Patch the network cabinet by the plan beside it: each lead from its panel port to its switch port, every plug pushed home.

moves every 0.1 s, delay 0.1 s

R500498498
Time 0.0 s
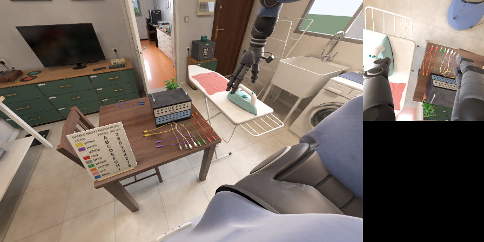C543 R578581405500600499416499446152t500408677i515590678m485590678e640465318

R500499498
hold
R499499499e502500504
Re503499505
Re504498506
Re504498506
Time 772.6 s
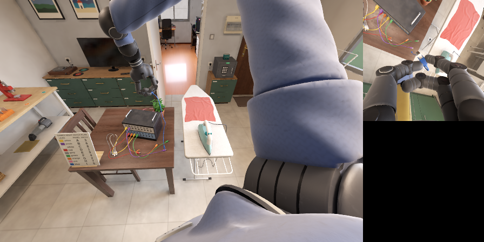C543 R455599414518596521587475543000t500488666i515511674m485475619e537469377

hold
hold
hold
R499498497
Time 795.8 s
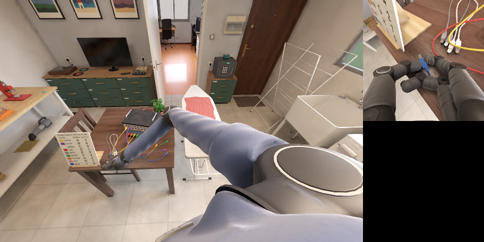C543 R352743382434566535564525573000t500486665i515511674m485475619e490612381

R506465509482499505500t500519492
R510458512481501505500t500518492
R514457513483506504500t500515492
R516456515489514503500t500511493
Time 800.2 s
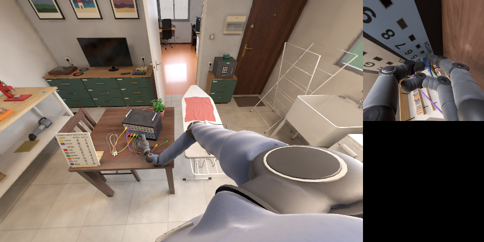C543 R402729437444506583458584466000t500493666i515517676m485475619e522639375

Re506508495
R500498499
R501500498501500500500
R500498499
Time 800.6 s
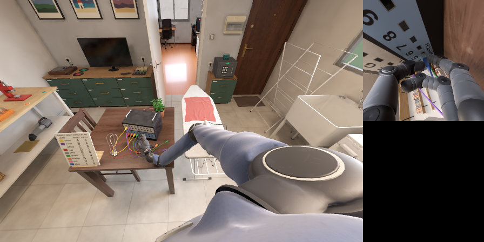C543 R402729438444505583458584466000t500493666i515517676m485475619e523641374

hold
hold
hold
hold
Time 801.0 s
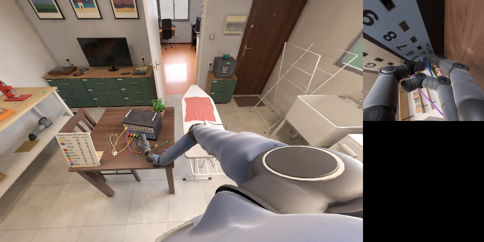C543 R402729438444505583458585467000t500493666i515517676m485475619e523641374

hold
hold
hold
hold
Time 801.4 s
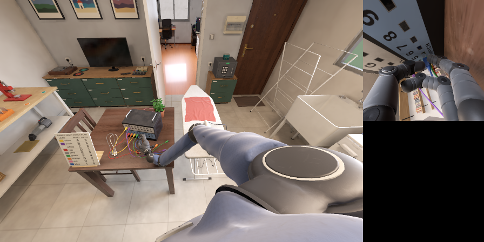C543 R402729438444505583458585467000t500493666i515517676m485475619e523641374

R500499499501500501500
R500499500501501502500
hold
R499498500
R500499500
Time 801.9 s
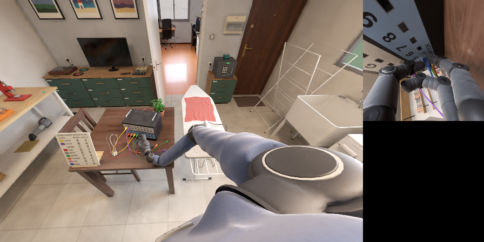C543 R402729438445504583457584468000t500493666i515517676m485475619e522642373

R501499500
hold
R500498500
hold
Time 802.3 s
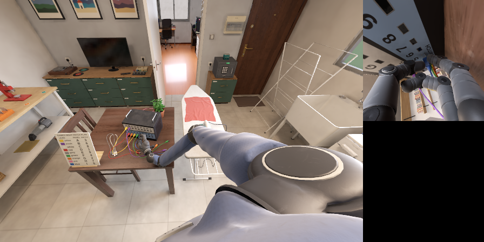C543 R403729438445504583457584468000t500493666i515517676m485475619e523642373

R499498499
R499498499
R500498500
R501498500
hold
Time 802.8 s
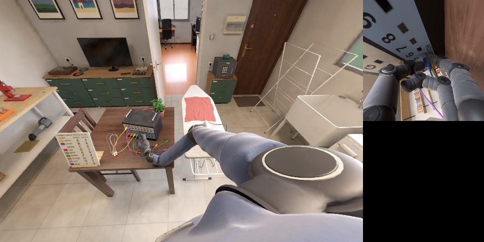C543 R403729439445504583457584467000t500493666i515517676m485475619e523642373

R500498500
hold
R500498500
R500498501
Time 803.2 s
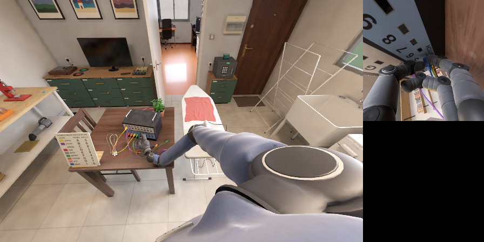C543 R403729439444504583457584467000t500493666i515517676m485475619e523642373

hold
hold
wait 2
R501499501
R501499502501501501500
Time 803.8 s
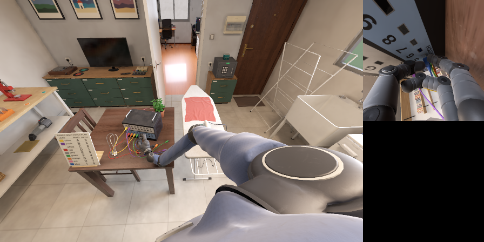C543 R403729439444504583457584467000t500493666i515517676m485475619e523642373

R500499502
R500499502
R501499502500500499500
R501499503500500500500
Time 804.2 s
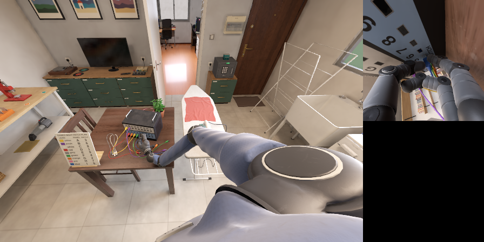C543 R403729440445503583456584468000t500493665i515517676m485475619e522643372

R500499502500500501500
R500499502500500500500
R500499502500500499500
hold
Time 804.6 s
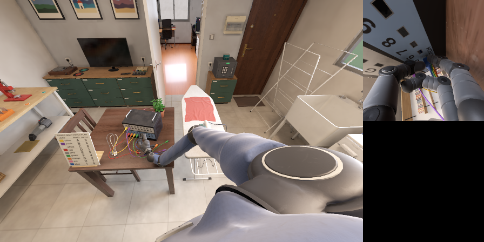C543 R403729441445503583456584468000t500493665i515517676m485475619e522643373

hold
hold
Rt500486502i500510500
Rt500486503i500511501
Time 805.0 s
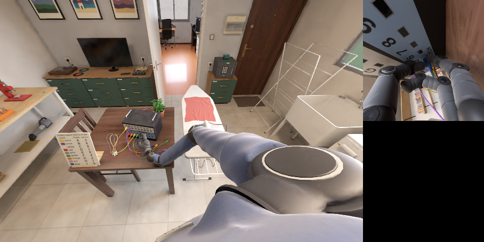C543 R403730441445503583456584468000t500492665i515518676m485475619e522643373

Rt500488501i500514502
Rt500485502i500506502
Rt500487501i500498501
Rt500487500i500492500
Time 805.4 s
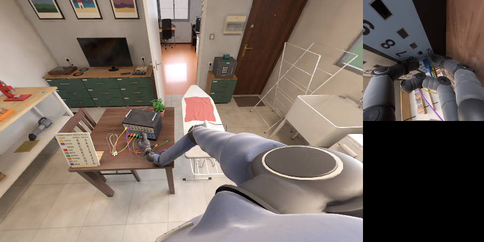C543 R403730441445503583456584468003t500476667i515528678m485475619e522643372

Rt500488499i500494500
Rt500488499
Rt500488499
Rt500490501
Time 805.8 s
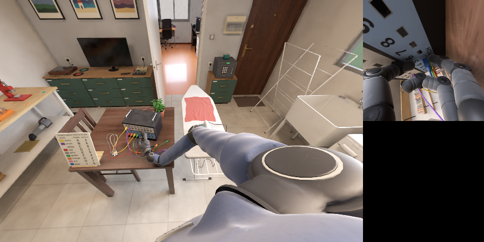C543 R403730440445503583456584468009t500467663i515522678m485475619e522643372

Rt500494503
Rt500500505
Rt500505507
Rt500507507e494493505
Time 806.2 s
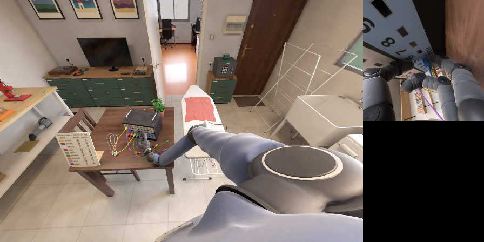C543 R403729440445503583456584468008t500468666i515522678m485475619e522643372

Rt500509506e488487508
Re486485509
Rt500499501e487485508
R499498502t500490498e486485508
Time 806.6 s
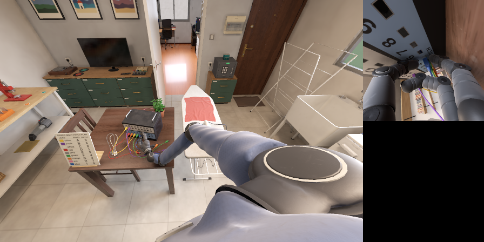C543 R403730441445503583456584468000t500478670i515522678m485475619e517637375

Re489487506
Rt500490498
Rt500490498
Rt500490498
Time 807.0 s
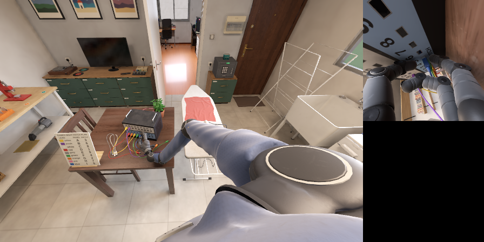C543 R403730441445503583456584468004t500471665i515522678m485475619e514634377

Rt500490498
Rt500492500
Rt500495502
R507496496t500500505e510503501
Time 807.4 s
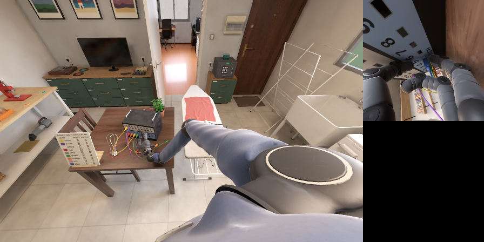C543 R403730441445503583456584468010t500466663i515522678m485475619e513634377

R517495488498500502500t500505507e525507501
R522494481491501511500t500507508e539513499
R520492477483502522500t500505504
R514490475478503530500t500499501
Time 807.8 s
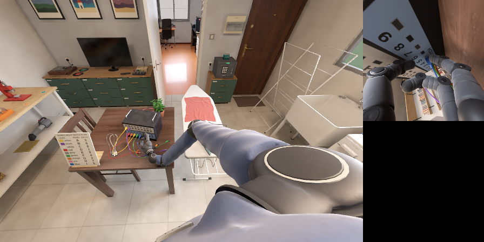C543 R410728434446507584444571458005t500471671i515522678m485475619e527637377

R508489474476504533500t500496499e528508497
R505488473475505533500e524508496
R504487472476506533500t500498499e523509495
R504487473477506532500e522511493
